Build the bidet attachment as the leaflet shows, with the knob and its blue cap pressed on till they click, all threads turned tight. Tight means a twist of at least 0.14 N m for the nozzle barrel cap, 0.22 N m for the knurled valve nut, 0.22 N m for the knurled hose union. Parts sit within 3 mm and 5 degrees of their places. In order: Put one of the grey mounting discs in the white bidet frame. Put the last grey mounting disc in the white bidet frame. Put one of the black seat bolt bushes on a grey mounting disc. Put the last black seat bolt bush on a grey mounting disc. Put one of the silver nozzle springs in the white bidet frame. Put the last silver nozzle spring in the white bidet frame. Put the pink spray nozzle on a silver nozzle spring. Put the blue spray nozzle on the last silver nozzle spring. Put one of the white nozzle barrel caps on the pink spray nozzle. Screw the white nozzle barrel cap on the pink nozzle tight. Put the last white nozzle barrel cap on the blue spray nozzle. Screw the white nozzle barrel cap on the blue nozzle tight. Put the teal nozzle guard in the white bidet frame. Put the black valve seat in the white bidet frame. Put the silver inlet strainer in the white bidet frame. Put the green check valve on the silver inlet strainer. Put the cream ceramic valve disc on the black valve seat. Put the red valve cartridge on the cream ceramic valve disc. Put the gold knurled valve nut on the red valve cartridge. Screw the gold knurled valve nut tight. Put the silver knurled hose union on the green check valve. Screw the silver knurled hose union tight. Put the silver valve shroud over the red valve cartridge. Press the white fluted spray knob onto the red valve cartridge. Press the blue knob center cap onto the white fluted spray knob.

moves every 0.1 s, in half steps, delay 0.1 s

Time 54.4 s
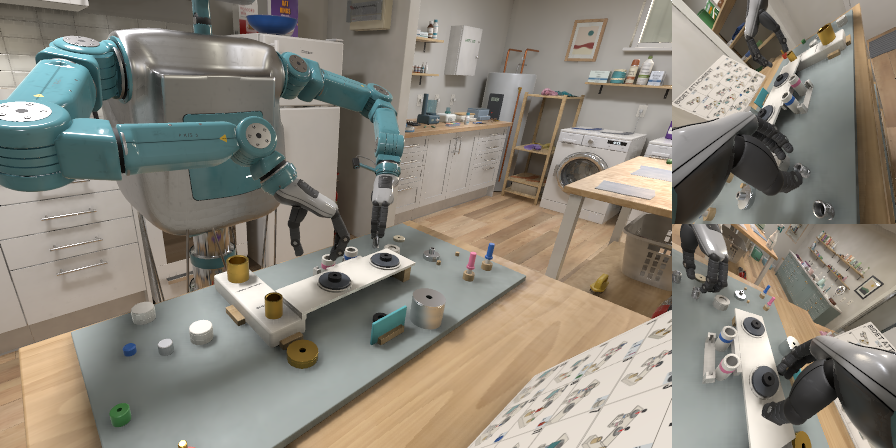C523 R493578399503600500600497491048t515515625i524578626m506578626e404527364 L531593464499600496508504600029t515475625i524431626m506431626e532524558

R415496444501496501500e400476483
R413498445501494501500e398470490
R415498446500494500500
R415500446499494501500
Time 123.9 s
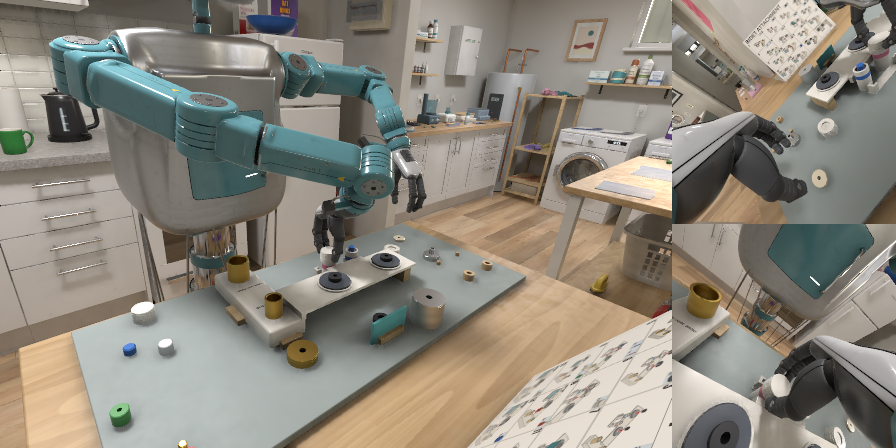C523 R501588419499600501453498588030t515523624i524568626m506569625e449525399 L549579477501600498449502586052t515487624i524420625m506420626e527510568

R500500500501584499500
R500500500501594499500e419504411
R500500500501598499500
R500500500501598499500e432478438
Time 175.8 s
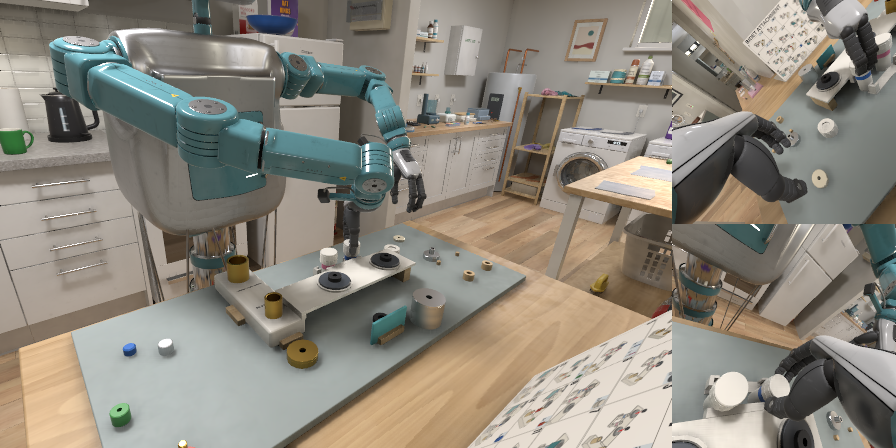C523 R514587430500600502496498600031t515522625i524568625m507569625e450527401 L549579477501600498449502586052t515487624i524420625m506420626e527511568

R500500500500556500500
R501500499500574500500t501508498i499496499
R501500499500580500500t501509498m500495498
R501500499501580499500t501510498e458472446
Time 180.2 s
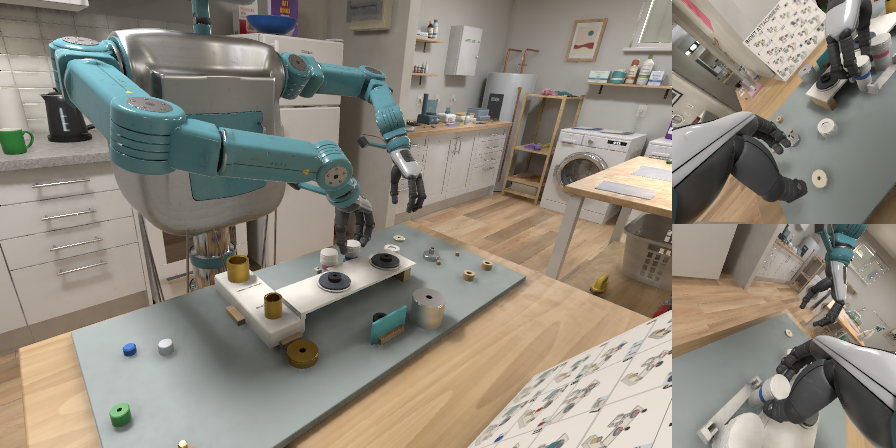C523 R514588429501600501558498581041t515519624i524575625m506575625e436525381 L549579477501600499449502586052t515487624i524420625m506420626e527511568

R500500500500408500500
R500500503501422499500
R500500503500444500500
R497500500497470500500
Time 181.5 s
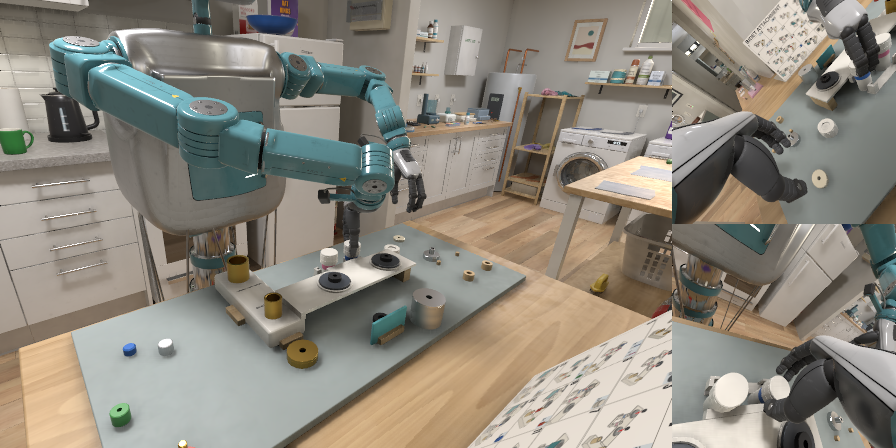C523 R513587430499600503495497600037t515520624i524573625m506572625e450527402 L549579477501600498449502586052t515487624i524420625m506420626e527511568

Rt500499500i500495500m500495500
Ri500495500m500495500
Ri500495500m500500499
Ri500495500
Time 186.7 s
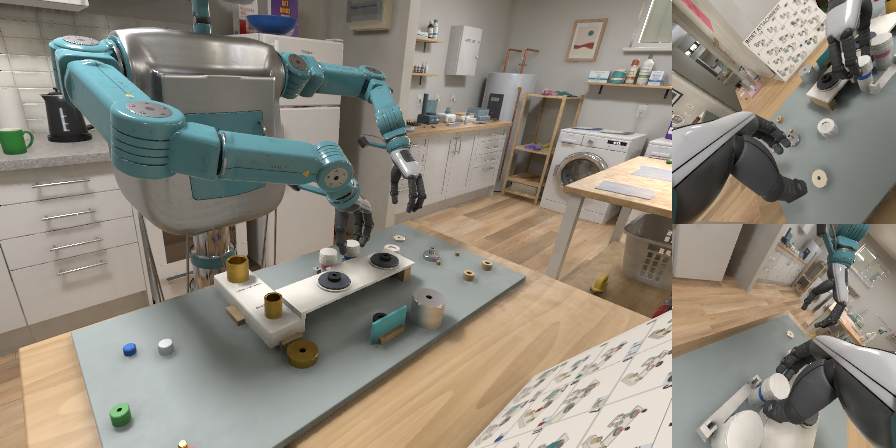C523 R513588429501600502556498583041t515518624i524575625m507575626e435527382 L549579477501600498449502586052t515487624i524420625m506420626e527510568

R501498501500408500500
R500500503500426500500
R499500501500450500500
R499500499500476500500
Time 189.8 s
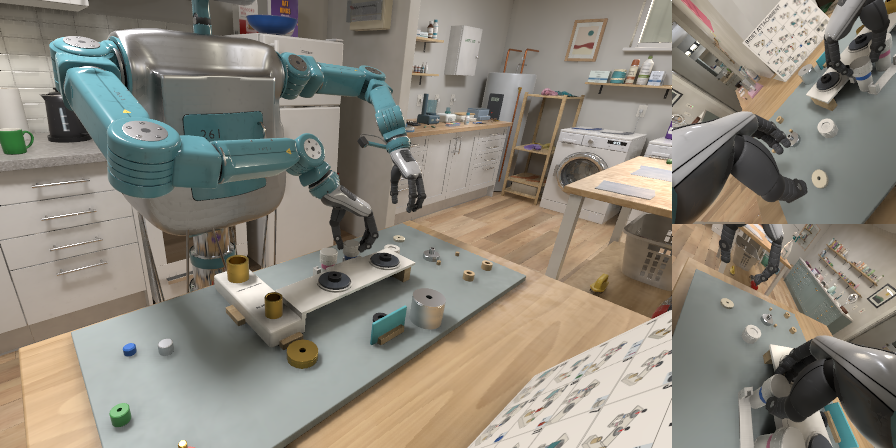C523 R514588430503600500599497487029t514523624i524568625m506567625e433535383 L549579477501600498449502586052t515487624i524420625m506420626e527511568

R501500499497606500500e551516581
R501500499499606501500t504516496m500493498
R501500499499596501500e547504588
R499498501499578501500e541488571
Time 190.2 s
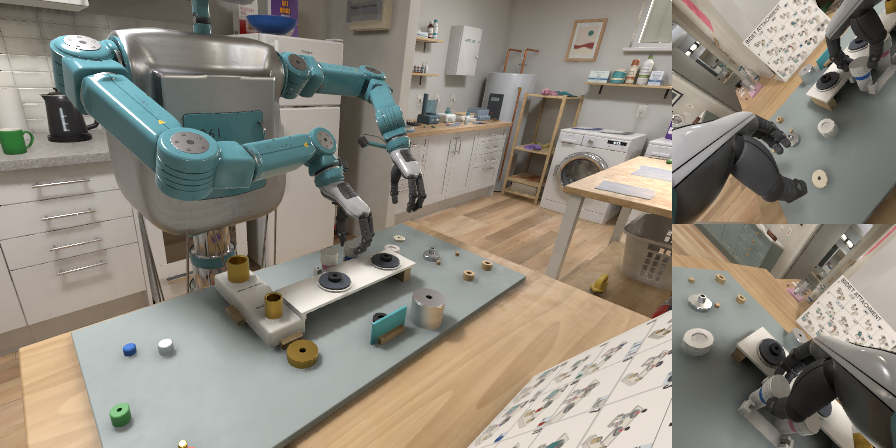C523 R514588429502600498562497422029t514523624i524567625m506567625e443540400 L549579477501600498449502586052t515487624i524420625m506420626e527510568

R499498501499556501500
R499500501499528501500
hold
hold
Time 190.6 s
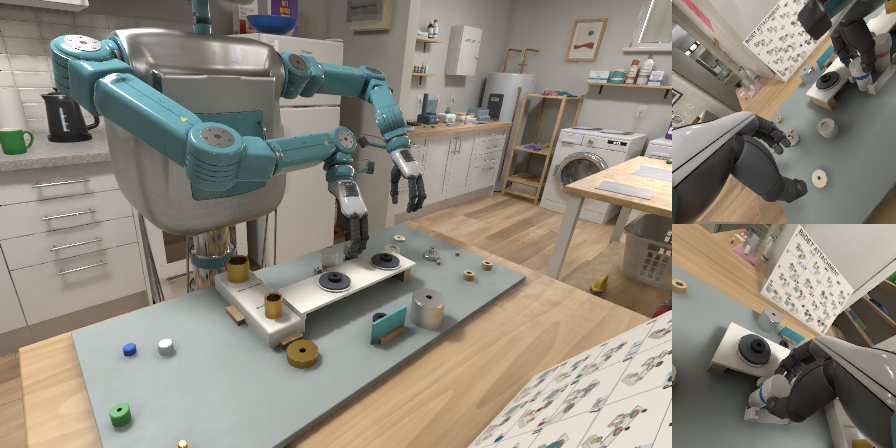C523 R514588429502600497525497403029t514523624i524567625m506567625e449539411 L549579477501600498449502586052t515487624i524420625m506420626e527511568

Rt502509498i499496499m500496498
R501498501t500501500i500499500m500499500
R501498501500498500500t500499500i500501500m500501500
R500500500500492500500t500498500i500501500m500501500
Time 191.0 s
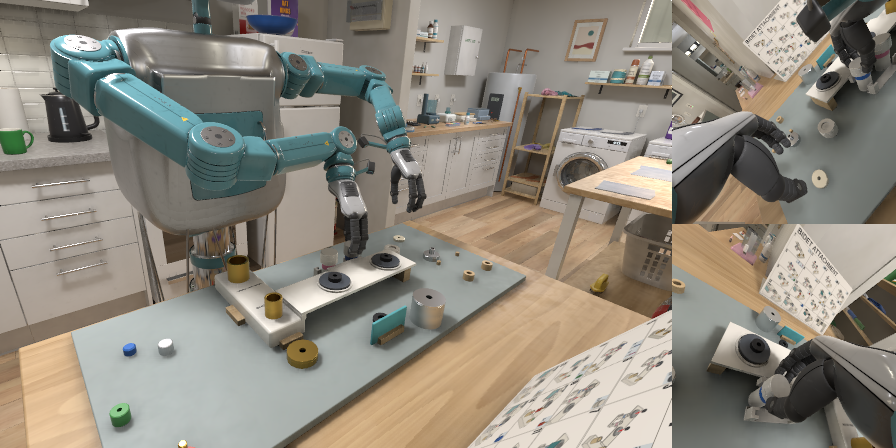C523 R514588429501600497525497403030t514523624i524568625m506568625e449539411 L549579477501600498449502586052t515487624i524420625m506420626e527511568

R500500500501474501500t500498500i500502500m500502500e492494472
R500500500501452501500t500498500i500503500m500503500
R500500500500430500500t500497500i500504500m500504500
R500500500500414500500m500504500e464484420
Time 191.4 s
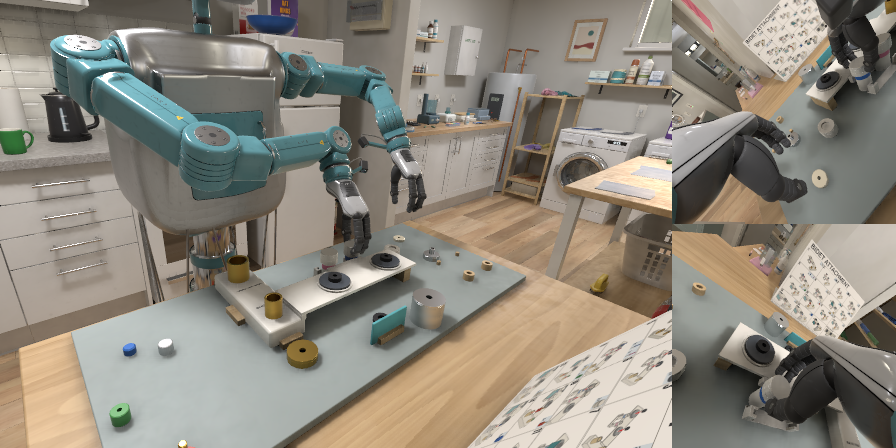C523 R514588429501600497538497408034t514521624i524570625m506570626e447538405 L549579477501600498449502586052t515487624i524420625m506420626e527511568

R499500501501406501500t501499500i500503500e455494422
R497502500501406501500
R499500499500406500500
R500500500500404500500
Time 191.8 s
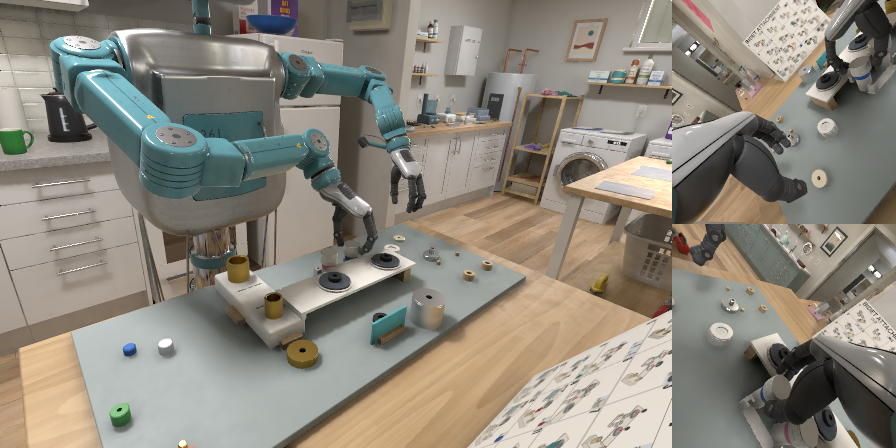C523 R514588430502600499590497457041t515519624i524574625m506574626e438537389 L549579477501600498449502586052t515487624i524420625m506420626e527511568

R500500500501404501500
R499500499501408501500
R500500497503416500500
R503498497503426500500m501500499
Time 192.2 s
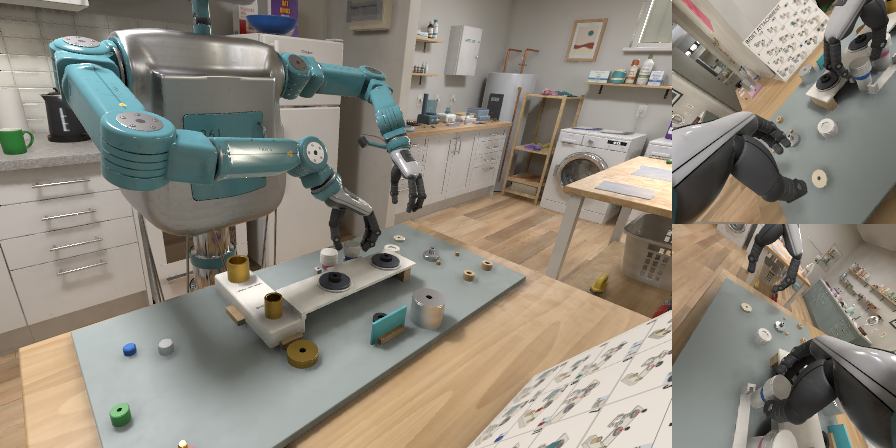C523 R513588430502600499596498526041t515519624i524575625m506575626e432530380 L549579477501600498449502586052t515487624i524420625m506420626e527511568

R503498497501430501500
R501500499501428501500
R500500500501428501500
R500500503501434499500
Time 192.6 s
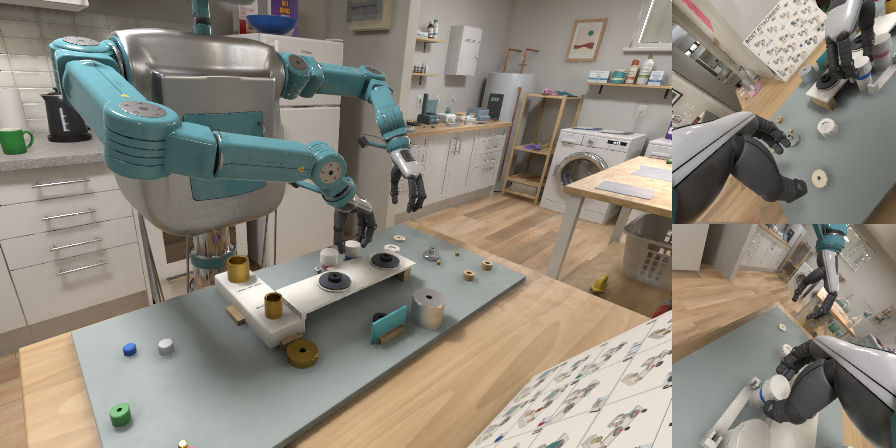C523 R514588430501600501568498573041t515519624i524575625m507574625e434528381 L549579477501600498449502586052t515487624i524420625m506420626e527511568

R500500503501444499500
R500500500500466500500
R500500500500486500500
hold
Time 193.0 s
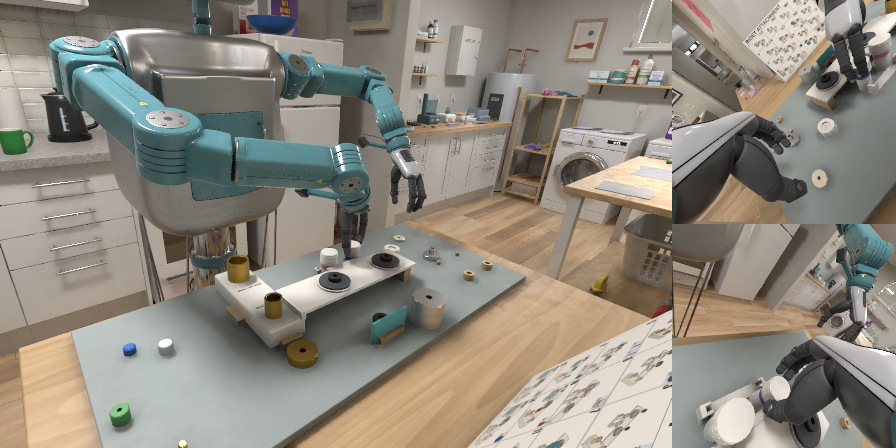C523 R514588430501600503535497594041t515519624i524575625m507574625e440531388 L549579477501600498449502586052t515487624i524420625m506420626e527511568

hold
hold
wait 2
R500500497
hold
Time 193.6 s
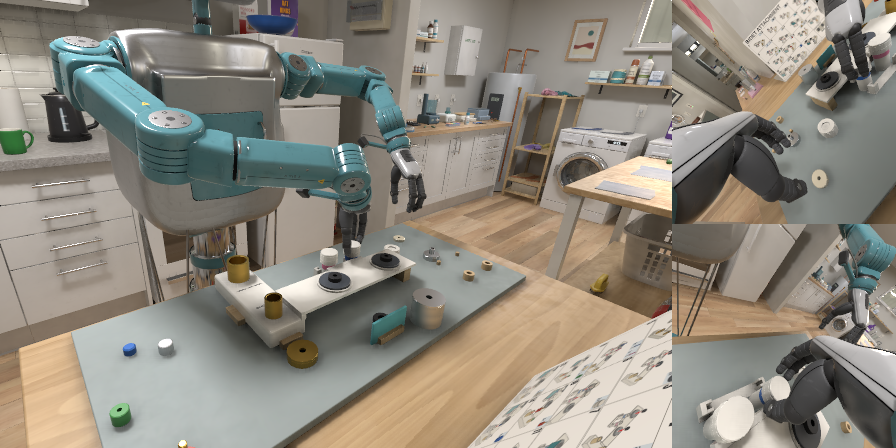C523 R514588430501600503534497594041t515519624i524575625m507574625e440531388 L549579477501600498449502586052t515487624i524420625m506420626e527511568

R501500499
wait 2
Rt500503500i500496500m500497500
Rt500505500i500495500m500496500
Ri500495500
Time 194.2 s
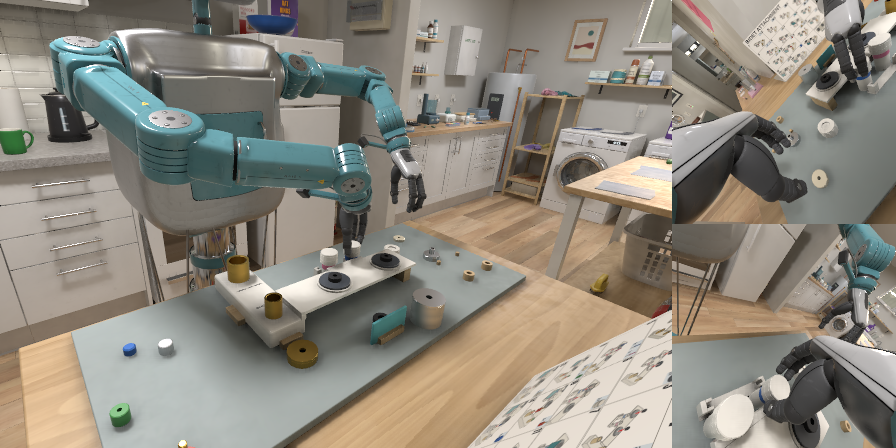C523 R514588430501600503534497594041t515519624i524575625m507574625e440531389 L549579477501600498449502586052t515487624i524420625m506420626e527511568

Rt500499500i500495500m500496500
Ri500495500m500496500
Ri500495500m500496500
Ri500501500m500496500
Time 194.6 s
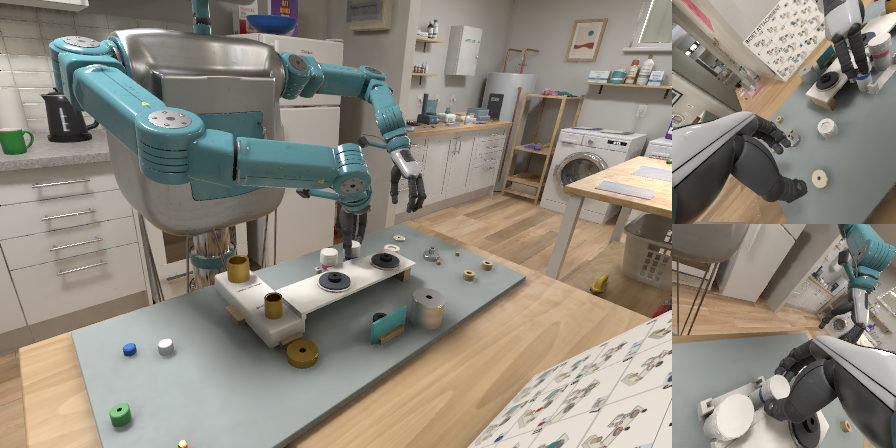C523 R514588430501600503534497594033t515520624i524568626m507569625e440531389 L549579477501600498449502586052t515487624i524420625m506420626e527511568

Rt500502500i500498499m499500500
Rt501511499i499494499m500497499
Rt502518497i499490498m500493498
R499500499500504500500
R500500500500514500500t501517496i498489497m499491497
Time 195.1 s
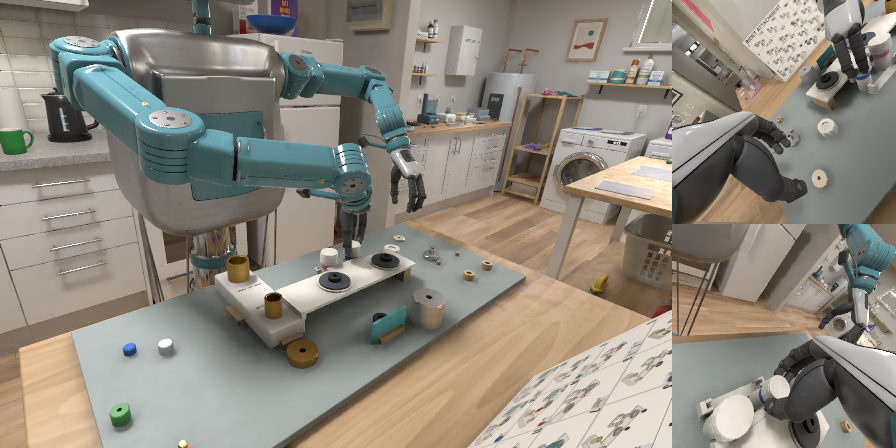C523 R514588430501600503534497594030t515522624i524566626m507567625e440531389 L549579477501600498449502586052t515487624i524420625m506420626e527511568

R500502500499530501500
R501502499497550500500t502517496e474484464
R500502497499562499500
R500500497501562499500t502519495
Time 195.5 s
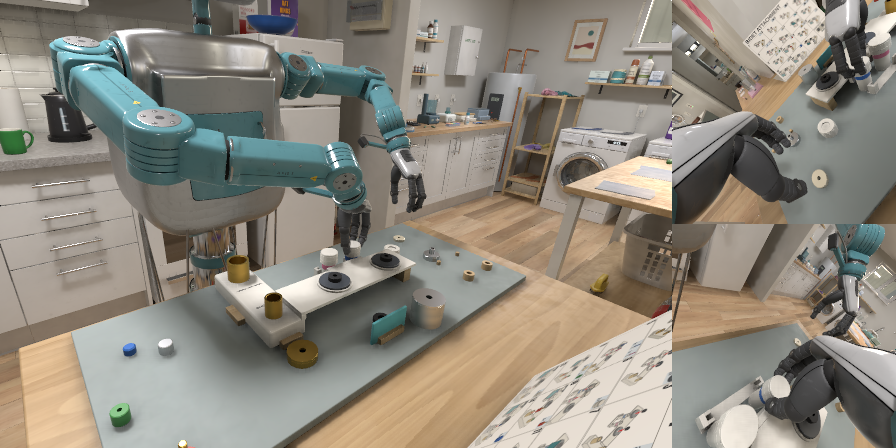C523 R514588430501600501554498584029t515522624i524566626m506566625e437529384 L549579477501600498449502586052t515487624i524420625m506420626e527511568

R501500499501556499500t502521495i498488497m500490497
R500502500500552500500t503523494i498487496m500489496
R500502500500550500500i498486496
R500502500501550501500
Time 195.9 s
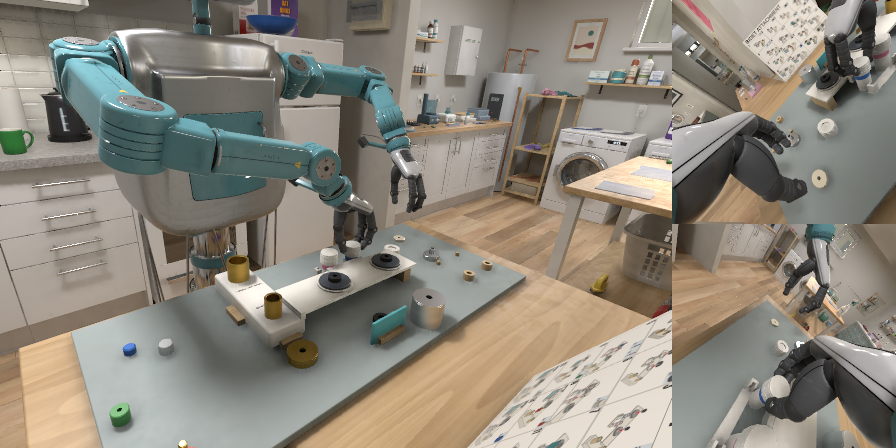C523 R514588430502600501584498554028t515522624i524566626m506566625e433525379 L549579477501600498449502586052t515487624i524420625m506420626e527511568

R499502501501552501500t503524493
R499502501500552500500
R500500500500552500500e505518511
R500500500500552500500
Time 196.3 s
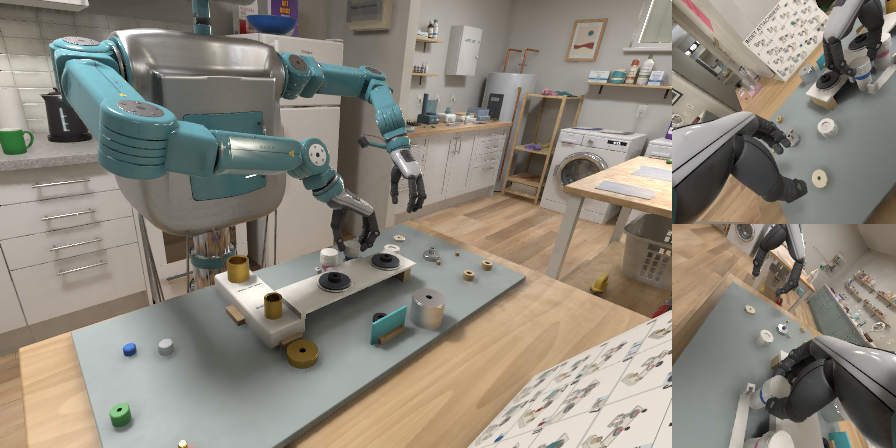C523 R514588430502600500598498519028t513523624i524565626m506567625e433527379 L549579477501600498449502586052t515487624i524420625m506420626e527511568

R500500500500548500500
R500500500500534500500
R500500500500496500500t508523494
hold
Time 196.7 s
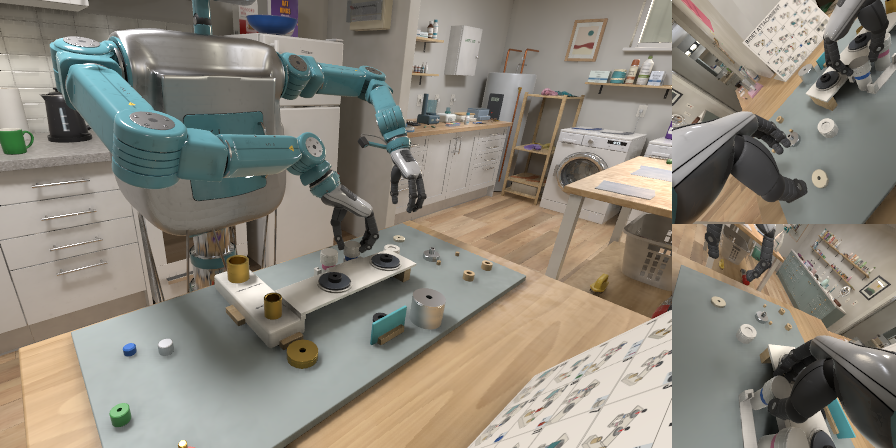C523 R514588430503600500599497489028t511523624i525565626m506567625e435531383 L549579477501600498449502586052t515487624i524420625m506420626e527511568

hold
hold
hold
R500500500500518500500t508524494
R500500500500532500500
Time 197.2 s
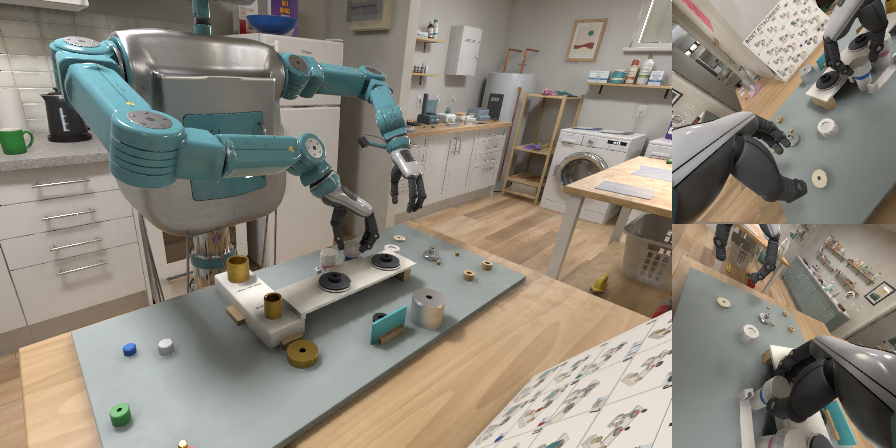C523 R514588430503600500600497494028t512523624i525565626m506567625e434530382 L549579477501600498449502586052t515487624i524420625m506420626e527511568

R500500500500524500500
hold
hold
Rt510524493
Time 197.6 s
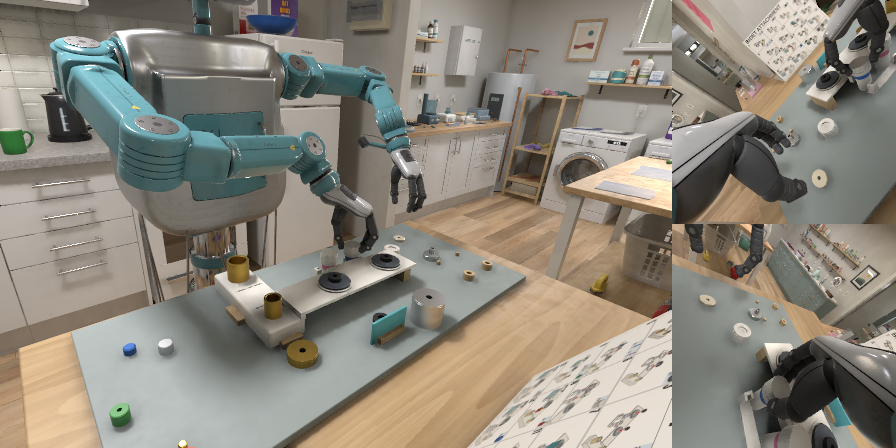C523 R514588429503600500598497479028t512523624i525565626m506567625e436532384 L549579477501600498449502586052t515487624i524420625m506420626e527511568

hold
R499500501
hold
R499500501
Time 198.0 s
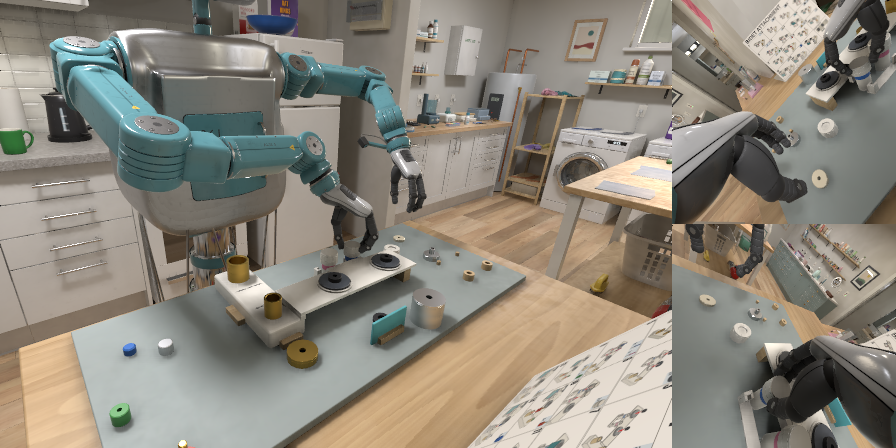C523 R514588429503600500598497479028t512523624i525565626m506567625e436532384 L549579477501600498449502586052t515487624i524420625m506420626e527511568

hold
Rt511524493
hold
Rt506512498i498493498m500494498
Rt499500500i500499500m500500501
Rt499499500i500501500m500501500
Rt500499500i500501500m500501500
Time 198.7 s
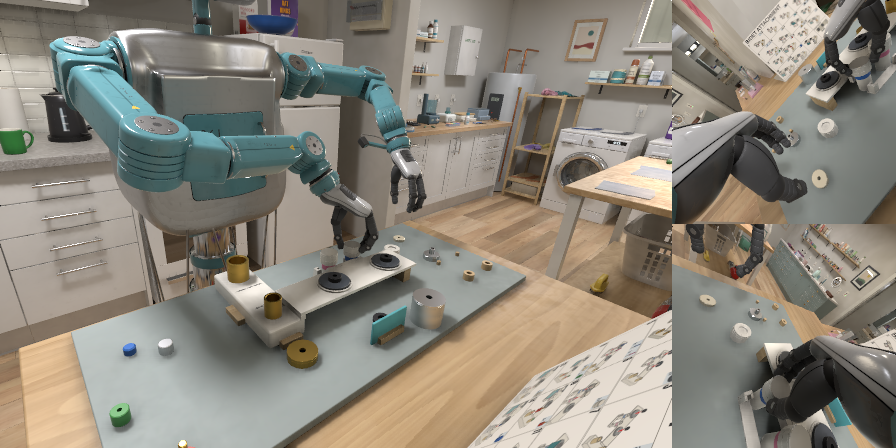C523 R514588430503600500598497479031t512521624i525566626m506568626e436532384 L549579477501600498449502586052t515487624i524420625m506420626e527511568

Rt501498500i500502500m500502500
Rt501498500i500502500m500502500
Rt502495499i499509499m500506499
Rt502497500
Rt502500500i499505499
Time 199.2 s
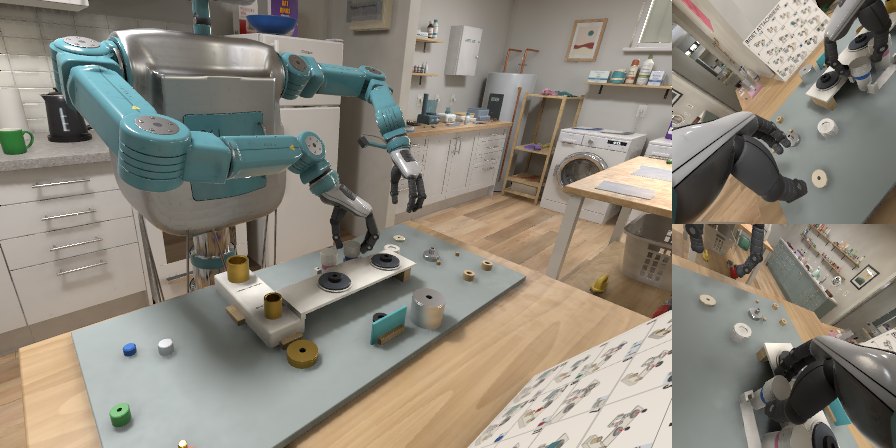C523 R514588430503600500598497479040t513518624i525572626m506573625e436532384 L549579477501600498449502586052t515487624i524420625m506420626e527511568

Ri500501500m500501500
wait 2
R500496500
R500490500
R500478500
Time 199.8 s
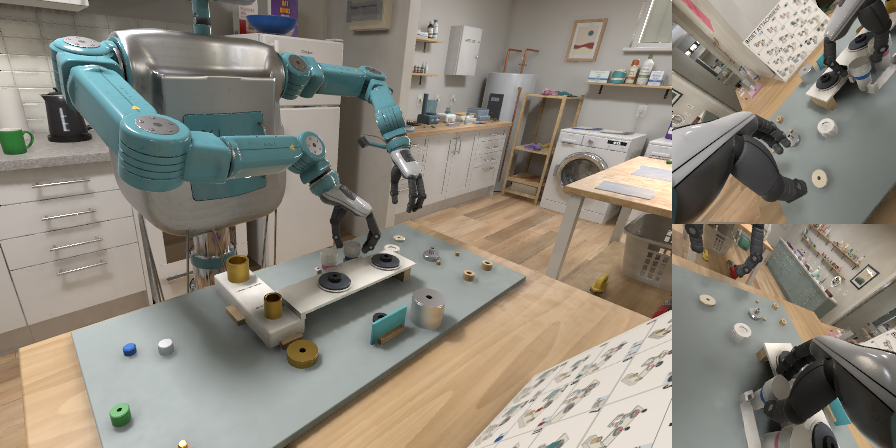C523 R514588430503600500598497479041t515519624i524575625m506575625e436532384 L549579477501600498449502586052t515487624i524420625m506420626e527511568

R500470500e504478493
R500476500
R499486499
hold
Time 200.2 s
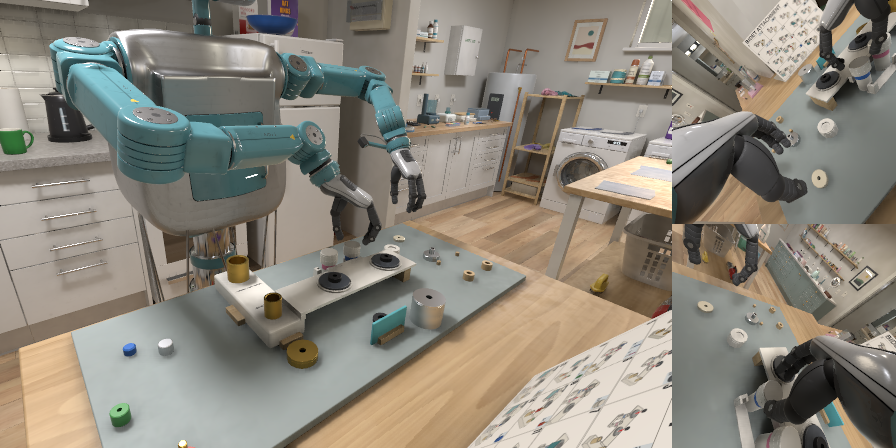C523 R514583430503600500598497479041t515519624i524575625m506575625e436529383 L549579477501600498449502586052t515487624i524420625m506420626e527511568

R500498500
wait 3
Rt500499501i499501501m500499500
Rt500493502i498509502m499491496
Rt501482501i496518501m499476480
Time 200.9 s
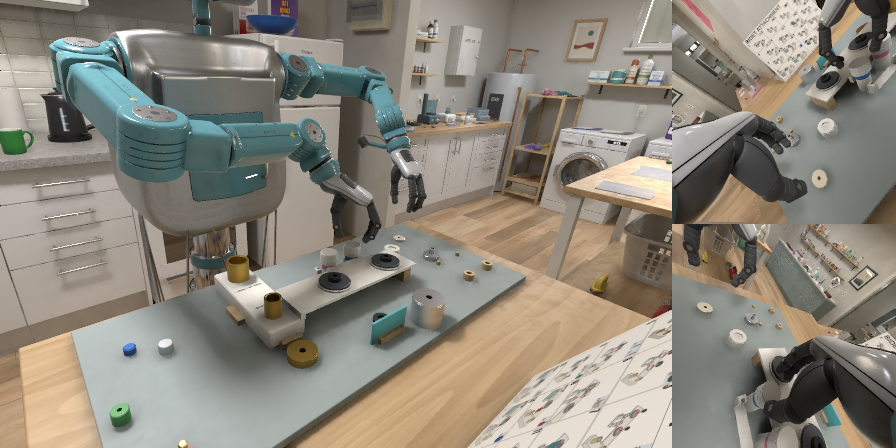C523 R514582430503600500598497479042t515518624i524575625m506575625e436528383 L549579477501600498449502586052t515487624i524420625m506420626e527511568

Rt501475499i494525499m500470459
Rt501476497i495522497m500479460
Ri495513497m501494474
Rm501498490
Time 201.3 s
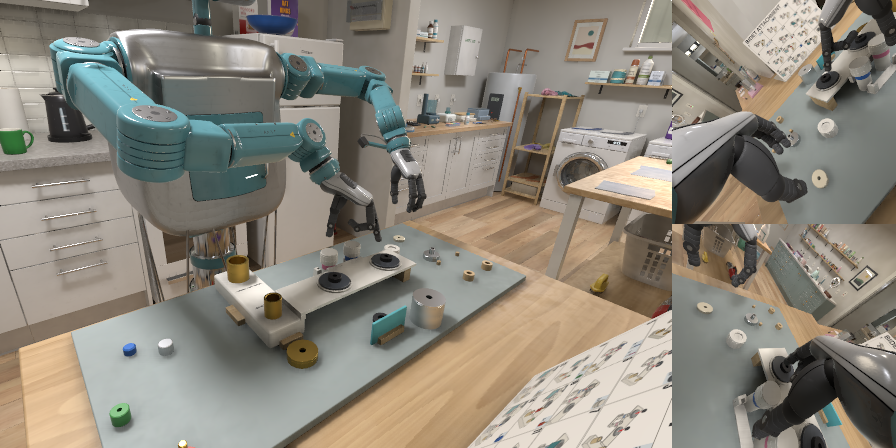C523 R514582430503600500598497479066t515492624i518603625m505544584e436528383 L549579477501600498449502586052t515487624i524420625m506420626e527511568

Rm501499494
Rm500499495
R502496493500502500500t500510501i500495501
R506490480500508500500t500516502i500490502
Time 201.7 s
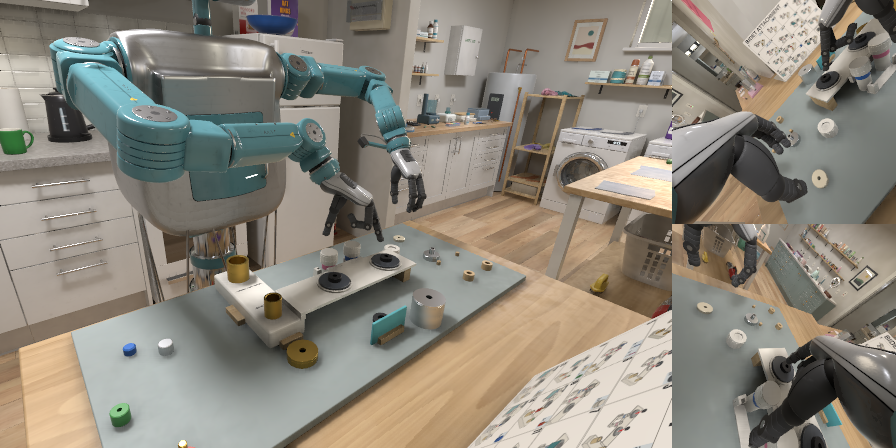C523 R514582430503600500598497479071t515488623i516606624m506543576e436528383 L549579477501600498449502586052t515487624i524420625m506420626e527511568

R512488461499516499500t500516501i500488501
R515490444499522499500t499512500i499486500
R519492431500526497500t499511500i499488500
R522496423500530497500t500513500i500488500
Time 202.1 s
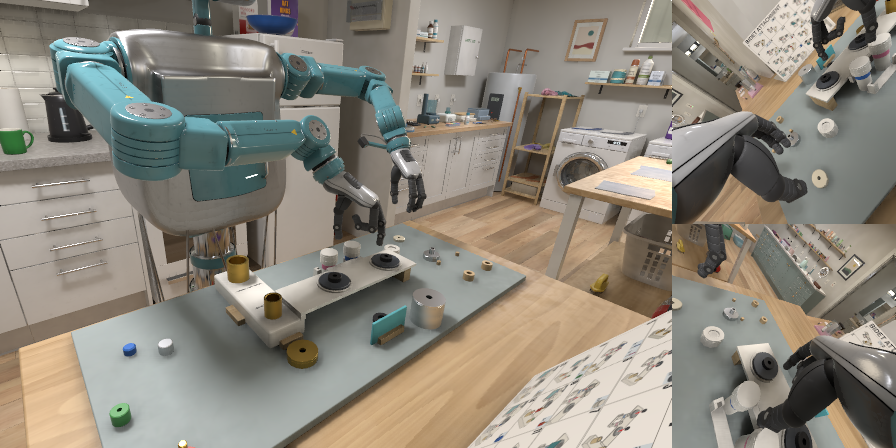C523 R517579420503600499594496466045t515506624i515589625m506543574e435528382 L549579477501600498449502586052t515487624i524420625m506420626e527511568

R522500417499532499500t500514500i500488500e494494494
R522502417497532497500t500511500i500488500e501492499
R522504417497532497500t500509500i500488500e506496503
R524508416497532497500t500508500i500488500e507502507
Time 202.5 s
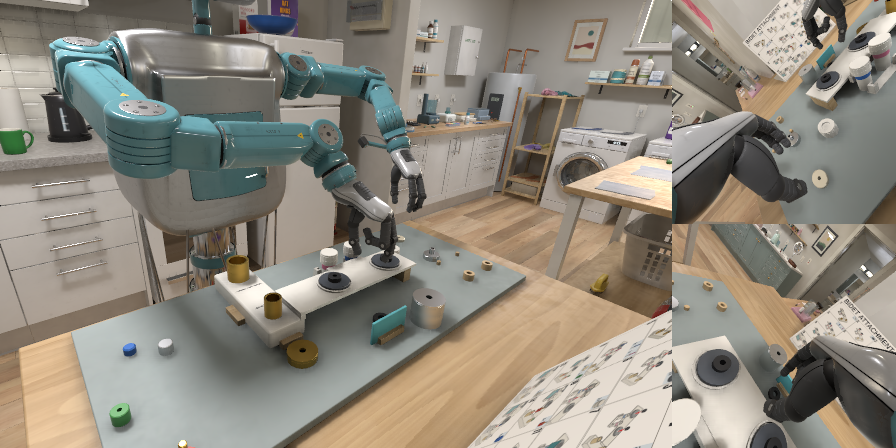C523 R521579404505600498585495448025t515519625i515577625m506543574e434527381 L549579477501600498449502586052t515487624i524420625m506420626e527511568

R525514417497532497500t500499500i500498500e511504511
R524520421497532497500t501506498i501492498m500500499e517504517
R519524431497530497500t500502500i500497500m500501500
R514530448497524497500t500504500i500496500
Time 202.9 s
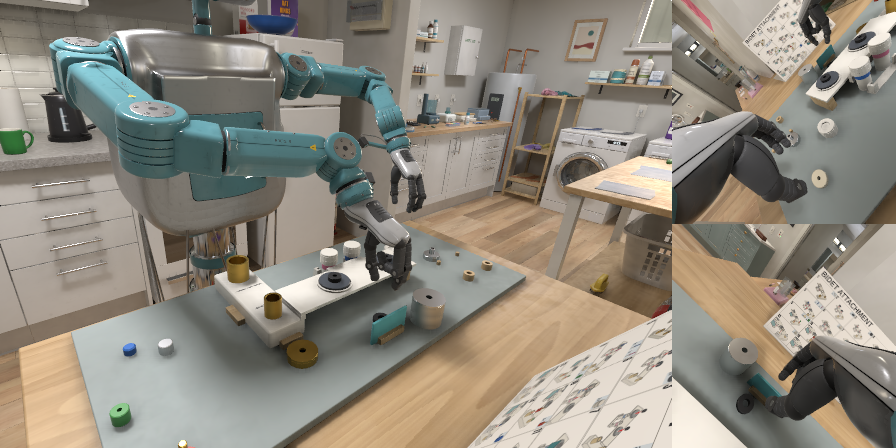C523 R526582386505600495570493429016t515524624i515568625m506543574e437527383 L549579477501600498449502586052t515487624i524420625m506420626e527511568

R508530470499516499500t500502501m500500501
R504522490t500506499i500494499m500500499
R501514499499502499500t501514496i502486496m500500497
R500506500t500501500i500501500m500500501
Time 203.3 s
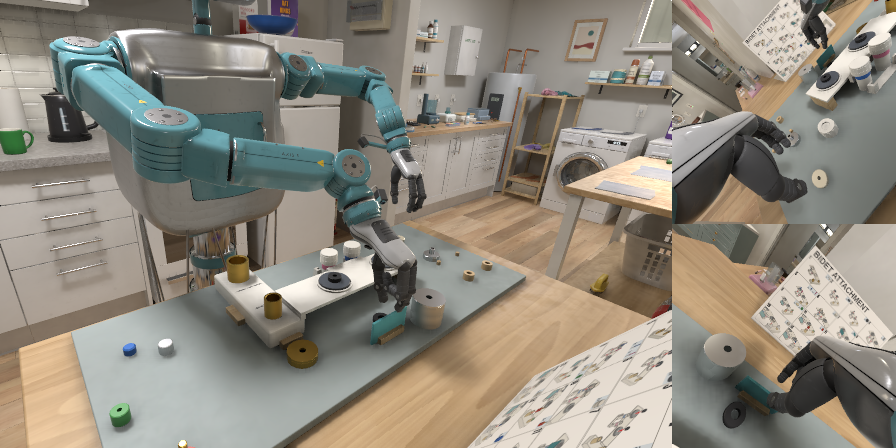C523 R528588378505600494560492420007t515531624i516562625m506544574e439530387 L549579477501600498449502586052t515487624i524420625m506420626e527511568

Rt500496501i499505501m500500501
Rm500500502
hold
hold
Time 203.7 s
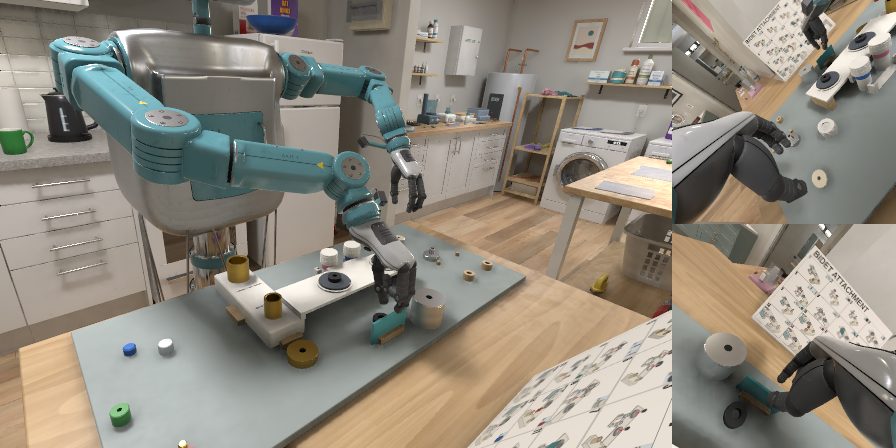C523 R528589378506600493560491420009t515529624i515564625m506544574e439530387 L549579477501600498449502586052t515487624i524420625m506420626e527511568

R500508500
R501518501
R501520501
R500518500
R499516499
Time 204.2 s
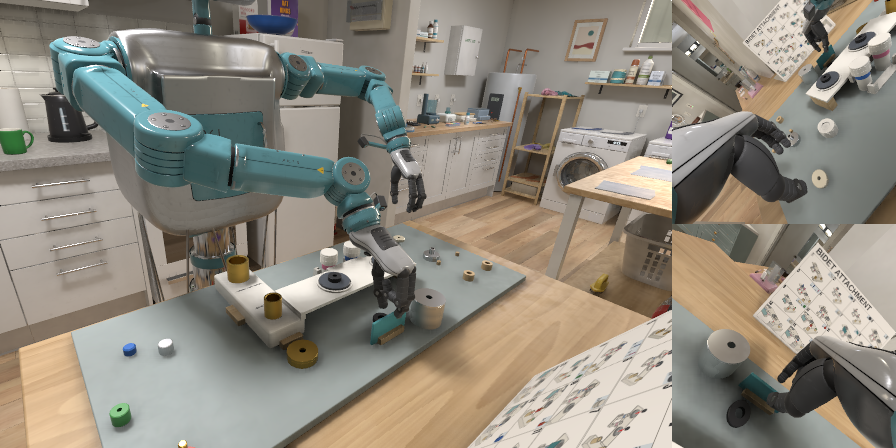C523 R528592379505600493560491420009t515529624i515564625m506544574e440532388 L549579477501600498449502586052t515487624i524420625m506420626e527511568

R500514500
R500510500
R500506500
hold
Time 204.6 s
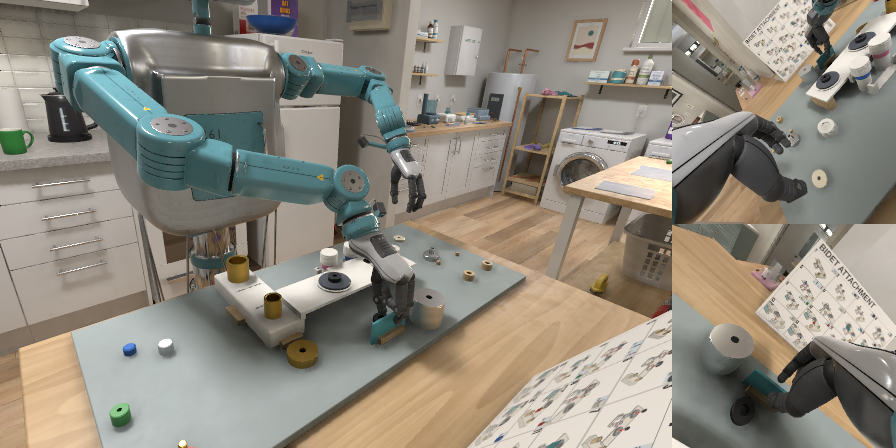C523 R528594378505600493560491420009t515529624i515564625m506544574e440533389 L549579477501600498449502586052t515487624i524420625m506420626e527511568

hold
hold
Rt500505500i501496500
hold
Rt499505500i500496500
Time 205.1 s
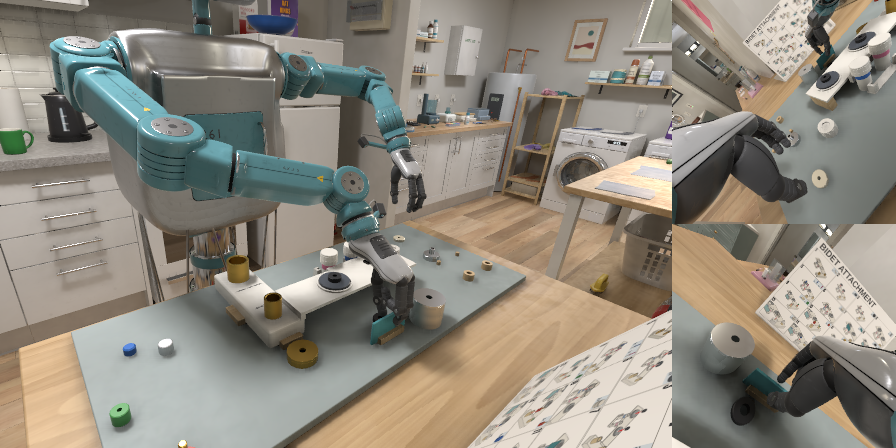C523 R528595378506600493560491420007t515531624i516562625m506544574e440533389 L549579477501600498449502586052t515487624i524420625m506420626e527511568

Rt500505500i500496500
Rt500504500i500496500
Rt500505500i500496500
Rt500505500i501496500
